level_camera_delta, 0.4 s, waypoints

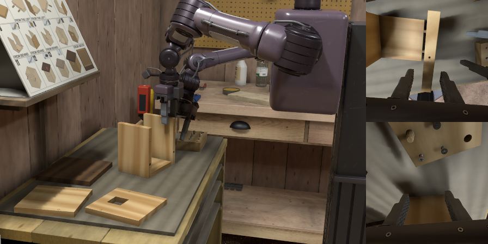R -21 514 1727, -24 87 -43, 87 0 -49, 60. L -37 424 1622, 0 100 0, 49 0 87, 45. Base. Camera 595, 1 26 97, 100 -2 0

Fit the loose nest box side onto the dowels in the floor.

R500500500 L496454476502511498535 B500500500
